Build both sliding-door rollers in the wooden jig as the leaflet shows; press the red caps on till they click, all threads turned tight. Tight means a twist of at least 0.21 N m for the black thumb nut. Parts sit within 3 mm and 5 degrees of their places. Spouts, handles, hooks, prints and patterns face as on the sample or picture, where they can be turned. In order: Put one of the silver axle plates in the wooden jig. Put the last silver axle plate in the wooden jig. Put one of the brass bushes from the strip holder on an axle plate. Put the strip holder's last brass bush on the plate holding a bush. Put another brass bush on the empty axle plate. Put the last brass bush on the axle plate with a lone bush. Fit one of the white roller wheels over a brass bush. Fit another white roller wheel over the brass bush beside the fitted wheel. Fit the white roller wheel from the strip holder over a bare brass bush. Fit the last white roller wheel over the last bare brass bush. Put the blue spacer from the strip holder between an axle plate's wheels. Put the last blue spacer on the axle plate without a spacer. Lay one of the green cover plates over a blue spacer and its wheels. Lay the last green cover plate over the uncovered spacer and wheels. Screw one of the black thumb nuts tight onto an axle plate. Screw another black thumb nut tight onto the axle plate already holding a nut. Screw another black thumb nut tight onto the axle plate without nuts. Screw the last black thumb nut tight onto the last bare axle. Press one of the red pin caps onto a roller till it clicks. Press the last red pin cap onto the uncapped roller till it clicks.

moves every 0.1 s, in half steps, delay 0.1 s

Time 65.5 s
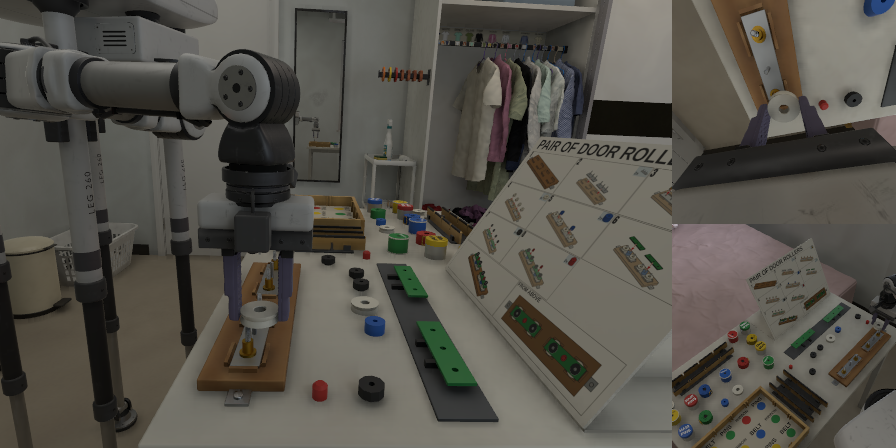C515 R480553349501600500600499503041e399493388

R493506499
hold
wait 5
R499502501
R496504504
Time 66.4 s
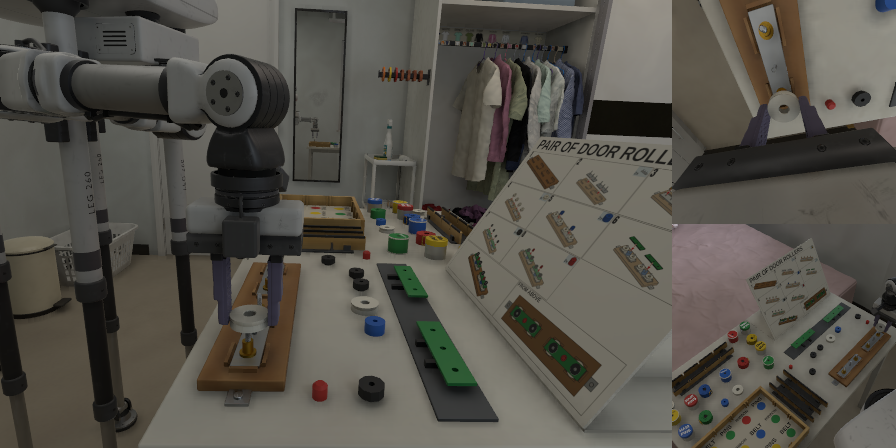C515 R479553349501600500600499503041e397494388

R494508506
R497510503
R500512500
R500512500
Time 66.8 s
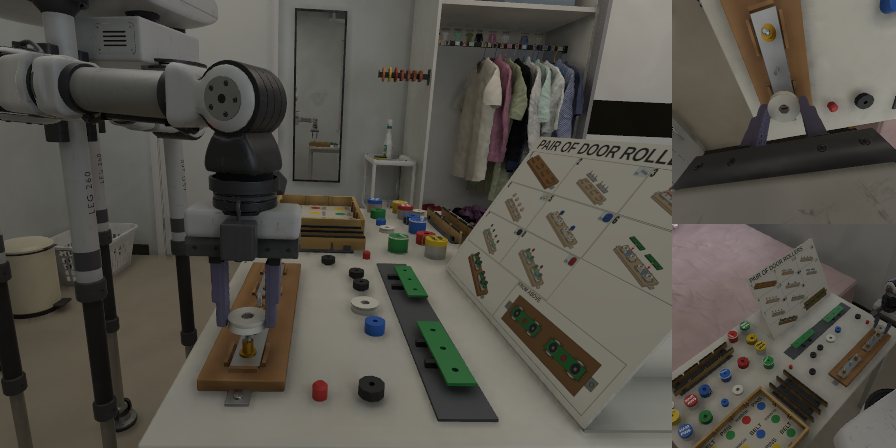C515 R478555350501600500600499503041e395494389

R500512500
R500510500
R500512500
R501512501
